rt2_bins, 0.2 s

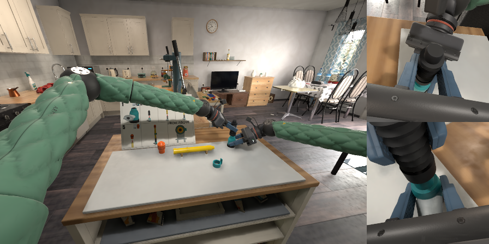R 864 -74 41, -5 87 -50, 100 6 0, 39. L 865 -78 127, 17 -83 -53, -98 -20 0, 29. Camera 155 21 465, 88 22 -41, 24 -97 0

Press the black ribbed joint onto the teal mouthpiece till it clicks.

0 128 128 128 128 128 128 254 128 128 128 128 128 128 255
